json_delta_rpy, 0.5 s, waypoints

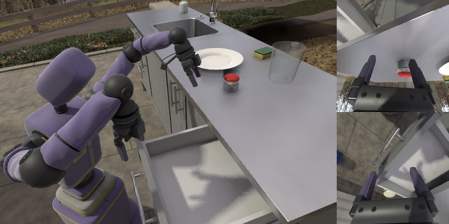R 370 -18 985, 0 0 -100, 0 100 0, 68. L 394 385 984, 37 7 -93, -20 98 -1, 68. Camera 666 -323 1398, -40 69 -60, 89 45 -7

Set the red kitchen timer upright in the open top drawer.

{"right": {"position": {"x": 0.1, "y": -0.1, "z": -0.3}}, "left": {"position": {"x": 62.9, "y": 64.1, "z": 7.4}, "rotation": {"roll": 4.2, "pitch": -17.9, "yaw": 8.8}}}
